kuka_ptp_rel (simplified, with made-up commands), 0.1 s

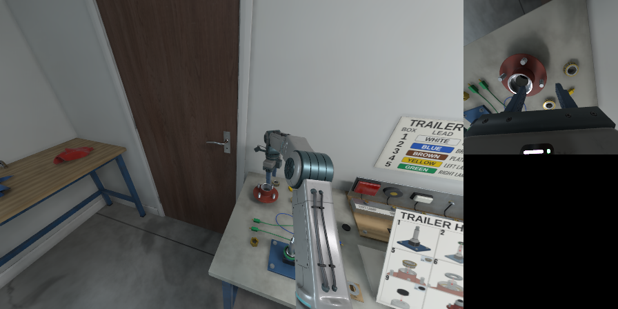R joints 3 48 10 61 -12 75 -52, 698 6 112, -6 -8 -100, 86 -51 -1, 60. Torso joints 454. Base. Camera 13 157 668, 85 7 -53, 8 -100 0

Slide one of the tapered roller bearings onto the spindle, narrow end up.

PTP_REL {A1 0.99, A2 3.76, A3 0.37, A4 -6.25, A5 0.20, A6 1.50, A7 -2.67}
